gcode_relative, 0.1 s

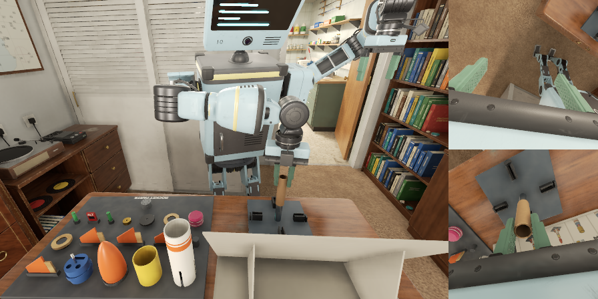R 469 -2 164, 0 0 -100, 45 89 0, 25. L 316 392 421, 0 0 -100, 0 -100 0, 110. Base. Camera 910 -275 521, -87 20 -45, 23 97 -2

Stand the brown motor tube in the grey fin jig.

T1 G91 G1 X-0.2 Y-0.1 Z-3.2 A0.0 B0.0 C0.0 S17.1
